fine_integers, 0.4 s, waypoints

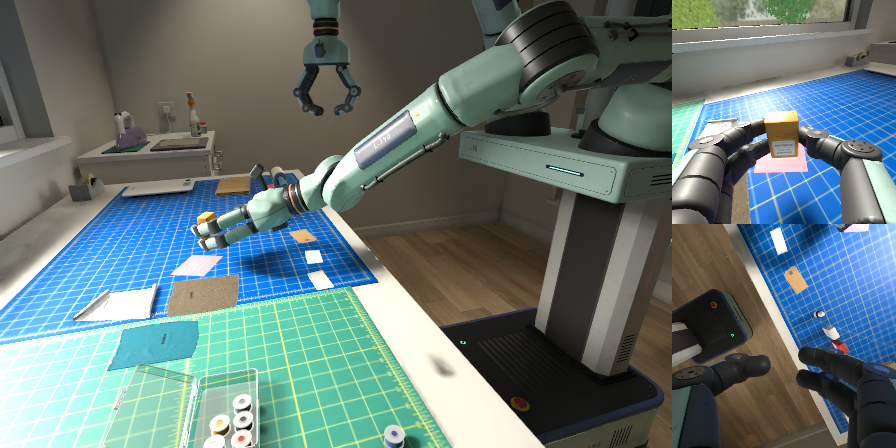R 616 -193 275, 0 0 -100, 87 -50 0, 30, tips 0 -27 159, 15 26 160, -15 26 160. L 920 14 79, 87 -35 -34, -37 -93 -1, 31, tips 0 26 176, 15 -27 178, -15 -27 178. Camera 858 729 344, -25 -90 -36, -96 28 -2
61592,-19339,27472,-27197,-15690,-29,3046,0,-2719,15866,1517,2553,16014,-1517,2600,16044,92021,1375,7899,23720,-4652,16598,3099,0,2632,17605,1517,-2726,17797,-1517,-2708,17798

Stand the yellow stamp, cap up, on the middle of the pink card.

61605,-19340,27455,-27215,-15692,29,3031,0,-2785,15896,1517,2603,16023,-1517,2588,16053,95043,1017,4721,23947,-4248,16819,1656,0,-304,16334,1517,-315,16898,-1517,-296,16896
